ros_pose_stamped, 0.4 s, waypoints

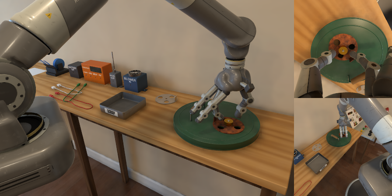R 703 -5 956, -1 0 -100, -94 35 0, 41, tips 0 -33 176, 30 125 157, 0 31 178, -30 125 157. Camera 146 -482 1379, 39 81 -44, 88 -47 -8
pose: {position: {x: 0.7025, y: -0.0046, z: 0.9557}, orientation: {x: 0.569, y: -0.822, z: 0.000, w: 0.004}}
gripper: {position: 0.0413}
thumb: {thumb_x: 0.0000, thumb_y: -0.0335, thumb_z: 0.1757}
index: {index_x: 0.0303, index_y: 0.1247, index_z: 0.1567}
middle: {middle_x: 0.0000, middle_y: 0.0311, middle_z: 0.1778}
ring: {ring_x: -0.0303, ring_y: 0.1247, ring_z: 0.1568}

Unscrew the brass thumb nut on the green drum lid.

pose: {position: {x: 0.7020, y: -0.0038, z: 0.9342}, orientation: {x: 0.570, y: -0.822, z: 0.001, w: 0.002}}
gripper: {position: 0.0409}
thumb: {thumb_x: 0.0000, thumb_y: -0.0332, thumb_z: 0.1757}
index: {index_x: 0.0303, index_y: 0.1248, index_z: 0.1567}
middle: {middle_x: 0.0000, middle_y: 0.0309, middle_z: 0.1778}
ring: {ring_x: -0.0303, ring_y: 0.1247, ring_z: 0.1567}
